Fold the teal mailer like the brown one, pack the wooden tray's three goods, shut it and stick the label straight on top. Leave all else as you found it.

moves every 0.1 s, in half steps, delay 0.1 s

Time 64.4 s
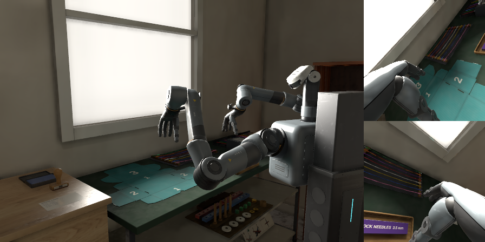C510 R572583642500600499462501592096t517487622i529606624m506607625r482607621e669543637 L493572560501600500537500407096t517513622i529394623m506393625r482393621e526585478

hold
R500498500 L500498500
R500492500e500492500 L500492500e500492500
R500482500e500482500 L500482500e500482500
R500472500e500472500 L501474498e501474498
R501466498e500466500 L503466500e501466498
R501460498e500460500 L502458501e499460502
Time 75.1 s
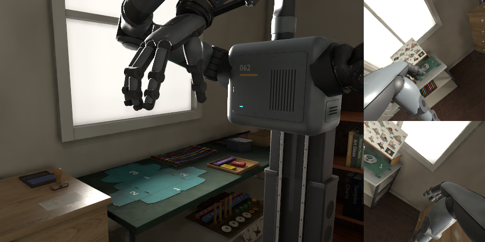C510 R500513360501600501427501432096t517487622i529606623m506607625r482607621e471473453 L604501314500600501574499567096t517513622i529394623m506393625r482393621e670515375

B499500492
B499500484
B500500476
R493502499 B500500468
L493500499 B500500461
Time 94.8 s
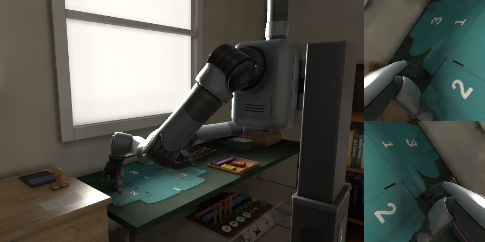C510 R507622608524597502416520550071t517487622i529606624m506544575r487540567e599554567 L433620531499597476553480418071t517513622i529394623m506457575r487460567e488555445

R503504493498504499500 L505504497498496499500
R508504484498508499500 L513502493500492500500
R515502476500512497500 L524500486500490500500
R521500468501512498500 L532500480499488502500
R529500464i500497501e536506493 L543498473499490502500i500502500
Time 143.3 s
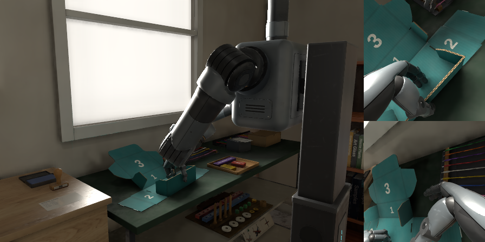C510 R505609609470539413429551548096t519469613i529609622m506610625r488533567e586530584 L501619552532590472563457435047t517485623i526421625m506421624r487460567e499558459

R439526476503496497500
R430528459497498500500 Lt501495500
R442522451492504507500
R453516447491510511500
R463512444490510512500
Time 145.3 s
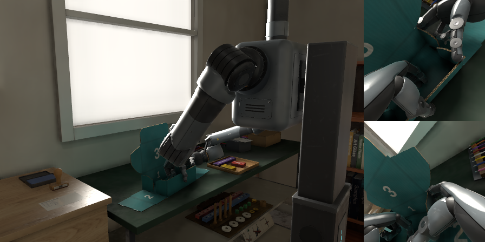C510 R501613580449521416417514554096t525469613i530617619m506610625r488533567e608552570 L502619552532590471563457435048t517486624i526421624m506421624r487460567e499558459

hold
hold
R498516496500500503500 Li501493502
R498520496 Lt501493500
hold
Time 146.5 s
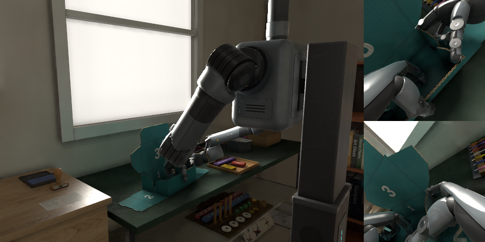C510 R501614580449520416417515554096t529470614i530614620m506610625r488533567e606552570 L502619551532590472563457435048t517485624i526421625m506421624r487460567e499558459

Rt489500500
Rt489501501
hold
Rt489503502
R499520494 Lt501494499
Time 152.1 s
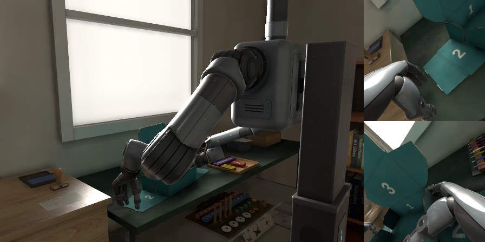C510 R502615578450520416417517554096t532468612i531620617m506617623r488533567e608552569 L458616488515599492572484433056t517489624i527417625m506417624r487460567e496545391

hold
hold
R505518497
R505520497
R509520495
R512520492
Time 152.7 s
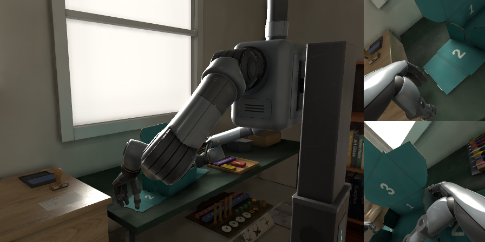C510 R502615578450520416417516554096t533468612i531620617m506617623r488533567e608552569 L458616488515599492572484433056t517489624i527417625m506417624r487460567e496545391

L499502502
hold
hold
R511520493
R512520492
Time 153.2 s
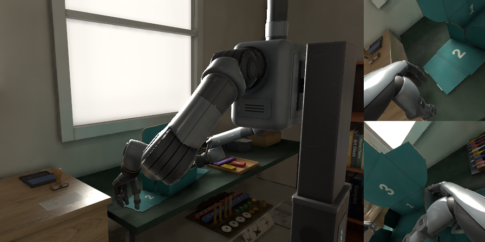C510 R503615578449520416417516554096t533468612i531621616m506617623r488533567e609552569 L458616488515599492572484433056t517489624i527417625m506417624r487460567e496545391

hold
hold
Rt485501502
Rt485503503m500499501
Rt485505504
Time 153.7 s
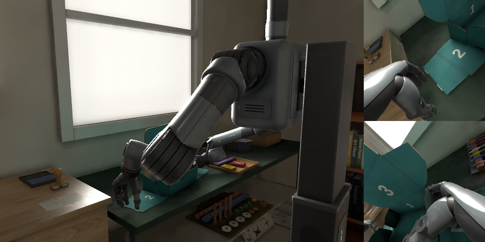C510 R503615577449520416417516554096t534470614i531621616m506617622r488533567e610552569 L458616488515599492572484433056t517489624i527417625m506417624r487460567e496545391

Rt485500500m500499502
Rm500498502
hold
hold
hold
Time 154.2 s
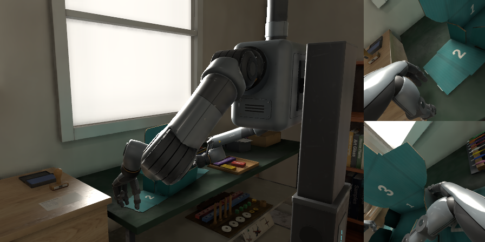C510 R504616577449520416417516554096t534469613i531621616m506617624r488533567e610553569 L458616488515599492572484433056t517489624i527417625m506417624r487460567e496545391

R505520497
R504520498
hold
hold
hold
R501518498
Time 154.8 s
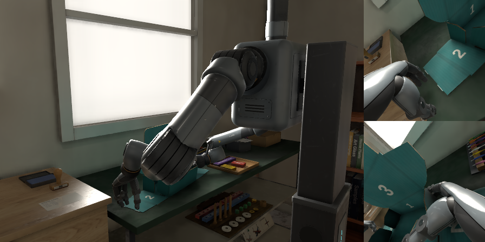C510 R503616578449520416417516554096t534469612i531621616m506617624r488533567e609553569 L458616488515599492572484433056t517489624i527417625m506417624r487460567e496545391

R497518500
hold
hold
R505518497
hold
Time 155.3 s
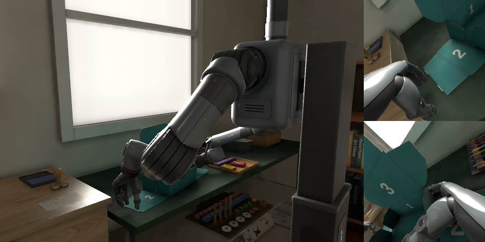C510 R502616578449520416417516554096t534468612i531621616m506616625r488533567e608553569 L458616488515599492572484433056t517489624i527417625m506417624r487460567e496545391

hold
L502508501
L503514500
R505518497 L505522497
L505526497500498500500
L506524499
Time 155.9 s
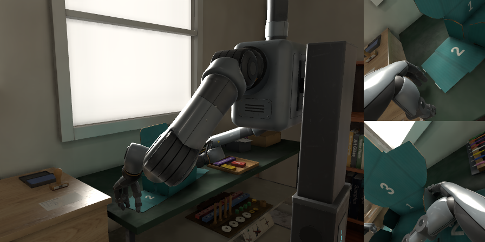C510 R502616578449520416417516554096t534468612i531621616m506616625r488533567e608553569 L459620487516599493572484433056t517489624i527417625m506417624r487460567e498546391

L504518501
hold
L501508498
hold
Lm500499501
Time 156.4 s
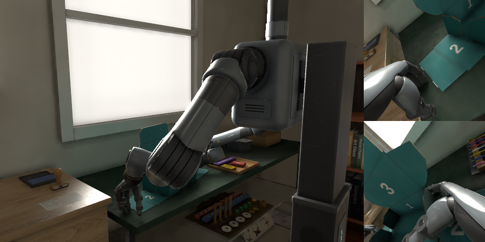C510 R502616578449520416417516554096t534468612i531621616m506616625r488533567e608553569 L460622487515599493573485433056t517489624i527417625m506417624r487460567e499547391

hold
L503506505
L508506512
L510506516m500498501
L510506516
L507506511m500497501
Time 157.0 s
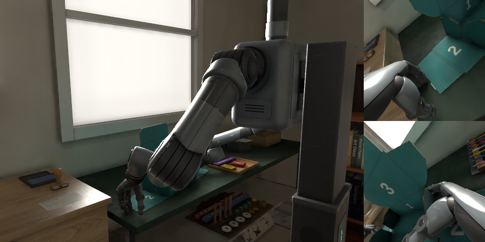C510 R502616578449520416417516554096t534468612i531621616m506616625r488533567e608553569 L461622489514599493573485433055t517489624i527417625m506418624r487460567e499548393

hold
Li500499500m500496501
hold
L505504507
L503498505i500498500m500495501
L503490505502502494500
L502484504519502487500
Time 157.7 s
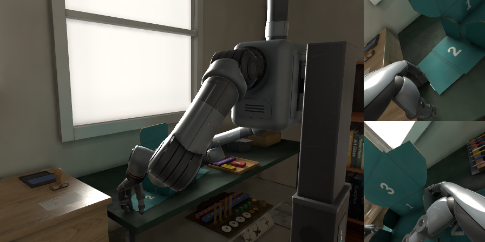C510 R502616578449520416417516554096t534468612i531621616m506616625r488533567e608553569 L461621489515599493573484434057t517489624i527417625m506415625r487460567e499549393

L502480501536502478500m500501500
L506476505547502474500m500503499
L510476516552500478500
L522486536544504490500
L536494555537510502500i500495500
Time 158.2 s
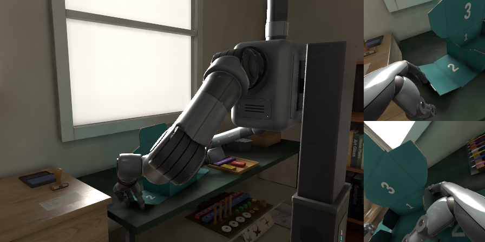C510 R502616578449520416417516554096t534467612i531621616m506616625r488533567e608553569 L462615491531591527571496430055t517489624i527420624m506416624r487460567e500542385

L542482560532522518500
Rt485504503m500501498 L540466558528536533500i501490501
Rt486505504 L535462562529550544500i501490501
L524460569533560548500i501493500
Rt486506505 L520466570532564544500i500501500e382430556
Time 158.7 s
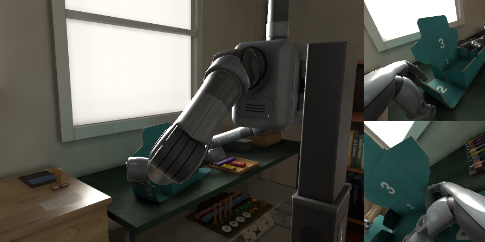C510 R503616579449520416417517554096t534466611i531621616m506616623r488533567e608553569 L470606506518587547542536417057t517489624i527413625m506418624r487460567e500542385

L517474571528564538500i500504500m500498501
R498516490t485505504 L525488574520564532500
L528502580509562528500
L528518577491558524500
L521530566475550524500
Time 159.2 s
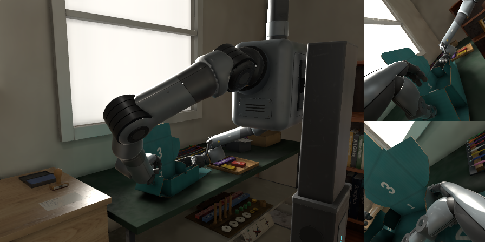C510 R503616579450519415417517553096t535470614i531621616m506617623r488533567e607552569 L478603527520585548472552419059t517492623i527416624m506416625r487460567e469525415

L514534550457538527500
R499516492 L509534533444526531500t500497500
L499522517456514526500
L493508505480504512500t500497500
hold
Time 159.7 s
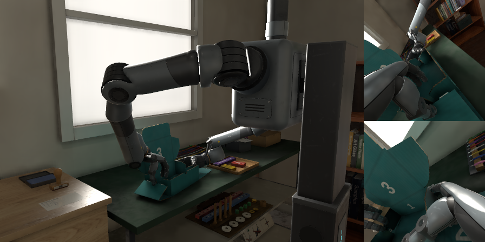C510 R503616579450519416417517553096t535470613i531621616m506617623r488533567e608552569 L479610533507599512447514416057t517490623i527416624m506416625r487460567e461508443

L498502499500500500500
hold
hold
L499480502
L495444496
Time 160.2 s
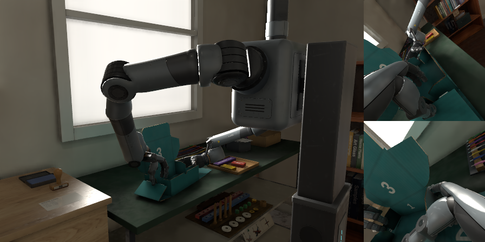C510 R503616579450519416417517553096t535469613i531621616m506617623r488533567e608552569 L479609532507599511447513416056t517489623i527416624m506416625r487460567e461506443

L492436491504496498500
L490458484509492495500t499500500
L487484474519484487500t500501500
L485498465529472480500e518568383
L483506458533462478500e535586371
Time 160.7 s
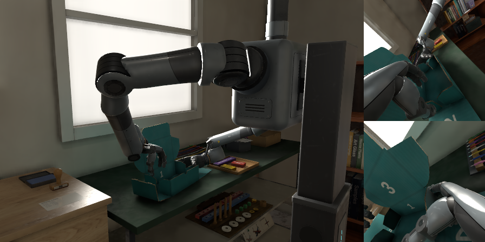C510 R503616579450519416417517553096t535469613i531621616m506617623r488533567e608552569 L477599529512597523456526414056t517489623i527416624m506416625r487460567e460504432

L481508454526458480500e551582374
L481508451518456481500e562574386
L477508445507452482500
L472508436492448481500
L469508431482446481500
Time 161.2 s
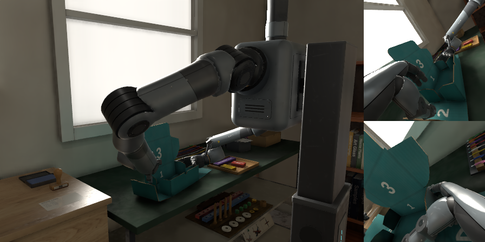C510 R503616579450519416417517553096t535469613i531621616m506617623r488533567e608553569 L472599514514589543505543410057t517489623i527416624m506416625r487460567e478525396

L467510427476444478500
L466510428475444474500
L464514430473446473500
L467522439473450473500
L471530450474458471500
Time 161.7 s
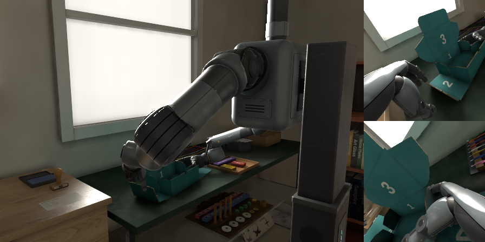C510 R503616579450519416417517553096t535469613i531621616m506617623r488533567e608553569 L465602497517594530552518416057t517489623i527416624m506416625r487460567e494532382

L477542465480468476500
L484558479487480484500
L495550491492490491500
L497524497
hold
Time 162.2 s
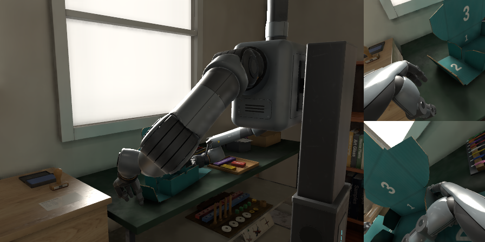C510 R503616579450519416417517553096t535469613i531621616m506617623r488533567e608553569 L461613489527594522569497428057t517489623i527416624m506416625r487460567e497536383

L499500502
hold
L503510518506496499500
R505518491 L510522544515490494500
R506518489 L516532559520486491500
R507518488 L517534565522486489500
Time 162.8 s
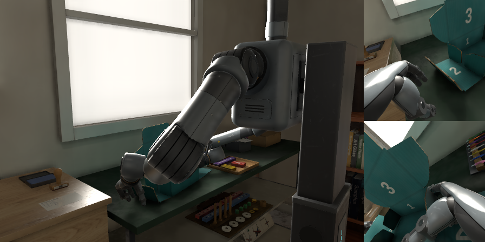C510 R503616578450519416417517553096t535469613i531621616m506617623r488533567e608553569 L463617498528591532574501432057t517489623i527416624m506416625r487460567e502546387

R506520489 L513524547516490493500
L504510521
hold
hold
hold
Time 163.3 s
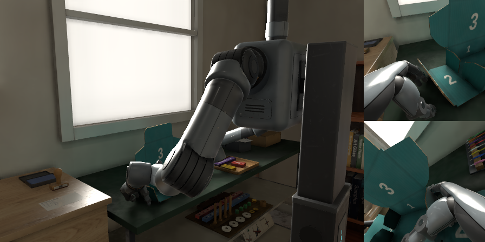C510 R504616578450520416417517553096t535469613i531621616m506617623r488533567e609553569 L465619504529587540577503436057t517489623i527416624m506416625r487460567e505552392

hold
L506502518500498500500
L515502533503494503500
L518498532511486509500
L516494521517478517500
L520490516525474526500
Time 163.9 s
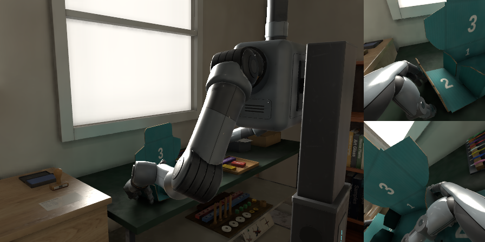C510 R504616578450520416417517553096t535469613i531621616m506617623r488533567e609553569 L467619509524586544580508440056t517489623i527417624m506416625r487460567e513558395

L523488519532476534500
L529484528534490541500
L531478541529506544500
L531474551508510535500
L530474558484512526500
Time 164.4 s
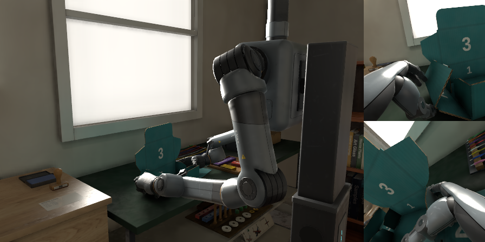C510 R504616578450520416417517553096t535469613i531621616m506617623r488533567e609553569 L472613516492573568577548458057t517489623i527416624m506416625r487460567e551568410

L528476561471526526500i500502500
L526484557466540526500m500501500
L517496545468546520500m500502500
L508504532474546513500i500499500
L503506525478546508500i500499500m500503501
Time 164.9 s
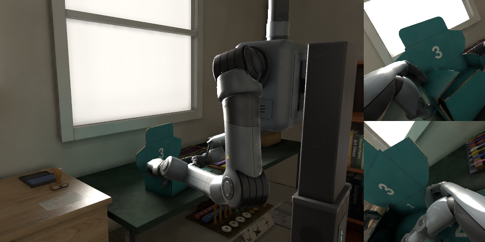C510 R504616578450520416417517553096t535469613i531621616m506617623r488533567e609553569 L480607530489584553546551428057t517489623i527417624m506415624r487460567e525567406

L505508522479548506500
L502508523478550505500
L499506520476550504500
L496508517476548504500
L493508518473542504500
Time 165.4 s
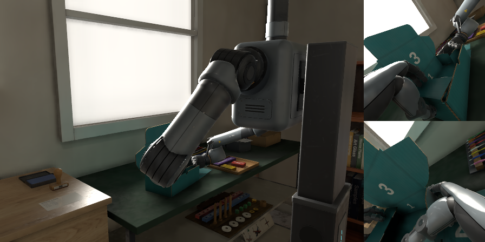C510 R504616578450520416417517553096t535469613i531620616m506617623r488533567e609553569 L483608535502592539509538408058t516492623i527417624m506417625r487460567e488550409

L493506518473538504500
L497506513479540506500t500497500
L502506507485546506500t500496500
L505506504488548506500t500495500m500500499
L503504503489546507500
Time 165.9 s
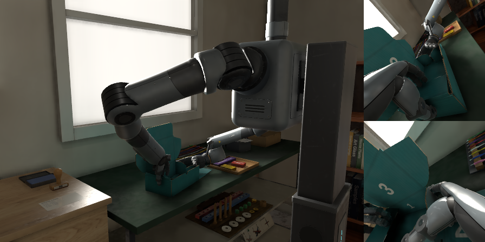C510 R504616578450520416417517553096t535469613i531620616m506617623r488533567e609553569 L483611536507598518470520406059t516493623i527417624m506418625r487460567e463518434

L502502501489538507500t501494500
Lm500499500
L497500503497506500500e505478525
Lt499495500
R502518491 Lt499495500
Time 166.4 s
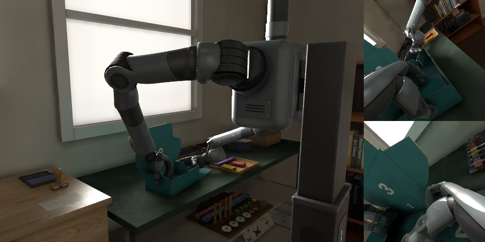C510 R504616578450520416417517553096t535469613i531620617m506617623r488533567e609552569 L483611536506599510447512416057t518490623i527417624m506417624r487460567e462500454

hold
Lt499496500i500502500
L499502502499498502500t499499500i499505500
L497504500497496500500
L497506500493496502500i500500501
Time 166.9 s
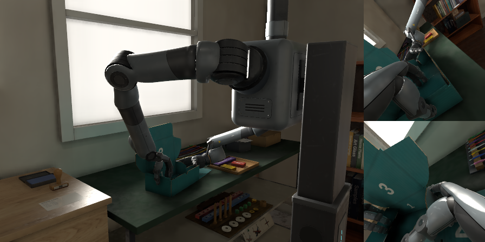C510 R504616578450520416417517553096t535469613i531620616m506617623r488533567e609552569 L483611536506599510447511416056t517490624i527418624m506417624r487460567e462500454

L497510500489498507500t500492500i500502500m500503500r500500499
L496510499489500507500r500500498
L495510496491500505500i500504500m500503500
L495508496493500505500t500494500i500504500m500504500r500500498
L497506497496500502500i500505500
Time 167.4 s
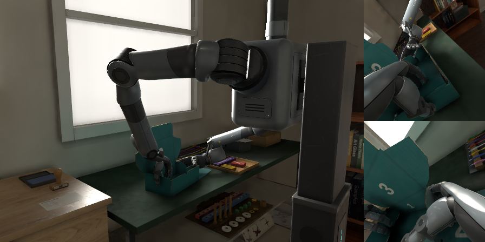C510 R504616578450520416417517553096t535469613i531620616m506617623r488533567e609552569 L482613535501600502448502414050t517486624i527420625m506419624r487460565e463498458

L495506496497500500500t500494499i500505499m500504499
L495506496t501492499i500506499m500504499r500499499
L495504496t501491499i500506500m500505500r500499498
L495504496t501491499i500506500m500505500
L495504496t500490498i500506499m500505499
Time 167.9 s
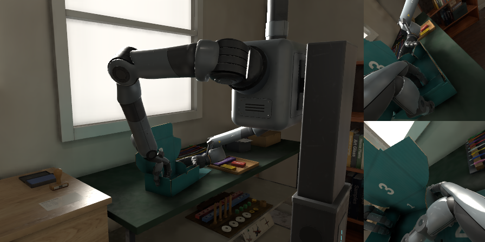C510 R504616578450520416417517553096t535469613i531620616m506617623r488533567e609552569 L482614533500600500448500414039t517480623i526426624m506424624r487459563e463497459

L495504496t500490498i500508498m500506499r500500499
L497504495t501490498i499508498m500506499r500500499
L495502496t501491498i500507499m500505499
L495502496t501491498i500507499m500505499r500500499
L494502495t501490498i500507499m500505499r500500499
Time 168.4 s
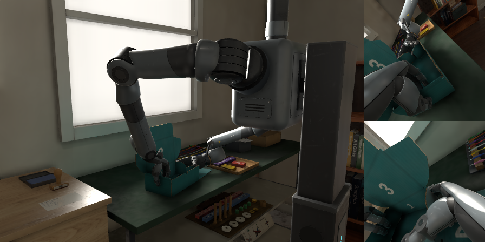C510 R504616578450520416417517553096t535469613i531620616m506617623r488533567e609552569 L481614532500600500448500414023t517471622i525432623m506432623r487459561e463497458

Lt501490498i500508498m500506499
Lt501490498i499510498m500507498r500499499
Lt501489498i499511498m500509498r500499499
Lt501488497i499511497m500509497
Lt501486496i499512497m500510497r500500499
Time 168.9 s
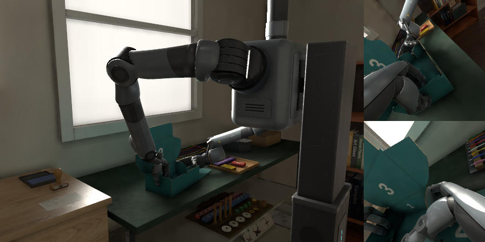C510 R504616578450520416417517553096t535469613i531620616m506617623r488533567e609552569 L481614531500600500448500414018t517468622i525434624m506434624r487458560e463497457

Lt502484495i499513496m500511496r500500499
Lt502483494
Lt502482494i499513496m500511496r500500499
Lt502481494i499514496m500512496r500500499
Lt502480493m500512495
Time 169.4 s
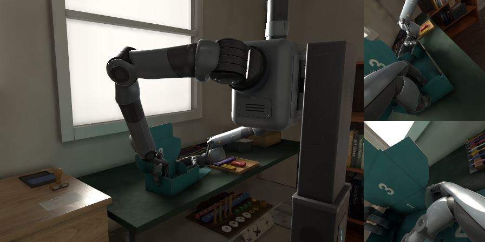C510 R504616578450520416417517553096t535469613i531620616m506617623r488533567e609552569 L481614531500600500448500414016t516467622i525435624m506435624r487458559e463497457

Lt503479492i499515495m500513494r500499499
hold
L496504499508500496500
L494502498519500490500
L494502498517500488500
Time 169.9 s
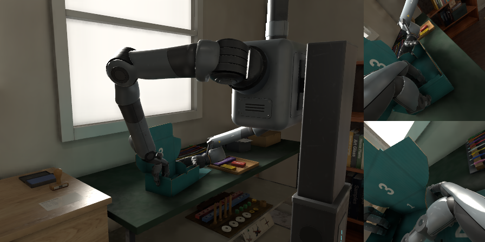C510 R504616578450519416417517553096t535469613i531620616m506617623r488533567e609552569 L480614531501600502448503414015t516467622i525436624m506435624r486457557e462498455

hold
L497502500t502480493i499516495m500513495r500500499
hold
hold
L497504500505498497500
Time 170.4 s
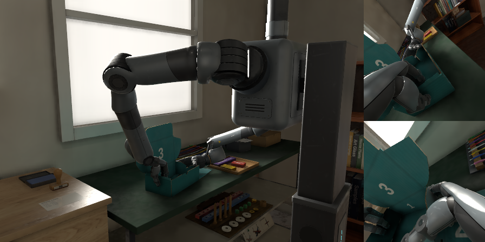C510 R504616578450519416417517553096t535469613i531620616m506617623r488533567e609553569 L480614531506599510449512415013t516466622i525436625m506436624r486457557e461502450

L496506499512498492500
L494506498511498493500
L494506501505500497500
hold
L496504502t503482494i499516494m500514493
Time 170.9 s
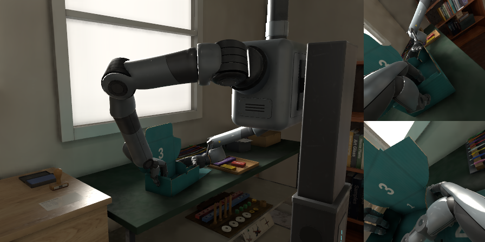C510 R504616578450520416417517553096t535470613i531621616m506617623r488533567e609552569 L480614531510598516450519416012t516465621i525436625m506436624r486457556e461505446

hold
L496504502505500497500
L497506500509500495500
L497506500509500495500
hold
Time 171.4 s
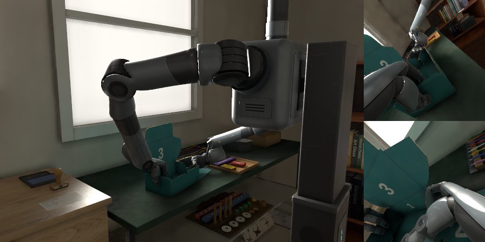C510 R504616578450520416417517553096t535470613i531621616m506617623r488533567e609553569 L480614531511597519450522416012t516465622i525437625m506436624r486457556e461507445

hold
L497504500508500493500
L496502499516500490500
L496502499
hold
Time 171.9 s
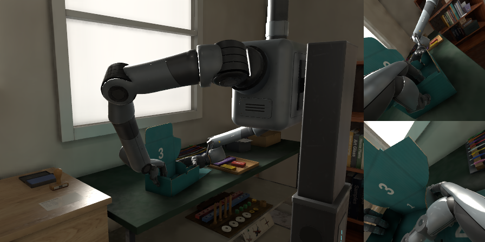C510 R504616578450519416417517553096t535469613i531621616m506617623r488533567e609553569 L480614531516595526451530418012t516465622i525437625m506436624r486457556e461510442

hold
L497502500511500493500
L496502499517500488500
L496502499512500492500
hold
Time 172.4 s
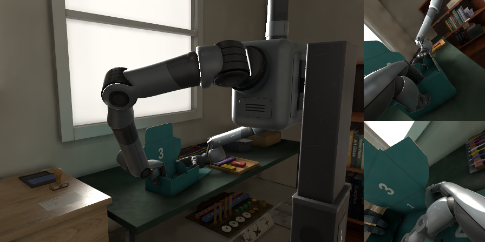C510 R504616578450520416417517553096t535469613i531620616m506617623r488533567e609553569 L480614530520592533453539421012t516464622i525437625m506436624r486457556e462513440

Lt502484494m500514493
hold
L497502503504500498500
L497502500509500495500
L497502500512500492500
L497502500509500492500
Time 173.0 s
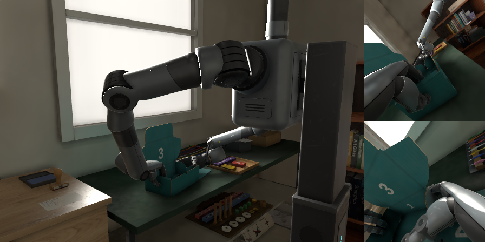C510 R504616578450520416417517553096t535469613i531621616m506617623r488533567e609552569 L480614530522590537454543422012t516464621i525437625m506436624r486457556e462514439

L497500503505500497500
L497500503
hold
L497500503500500500500
L499500504489500507500
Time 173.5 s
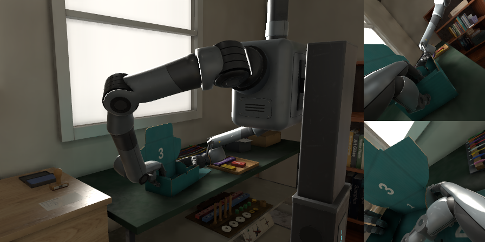C510 R504616578450520416417517553096t535469613i531620616m506617623r488533567e609552569 L480614530524589540455546424011t516464621i525437625m506436624r486457556e462516439

L501500508476500514500
L501502508468500518500
L504504508465500521500
L504504508465500521500
L502506507469500519500
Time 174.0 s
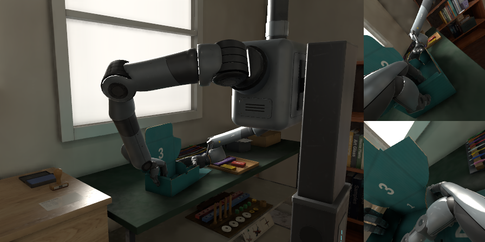C510 R504616578450520416417517553096t535470613i531621616m506617623r488533567e609553569 L480614531508599513449515415010t516466622i525440624m506439622r486457556e461504448

L499506504481500510500t502481494i500511496m500510495
L499506502493500505500
Lt502479492m500508496
Lt503477492i500511496m500510496
L497506500497500500500
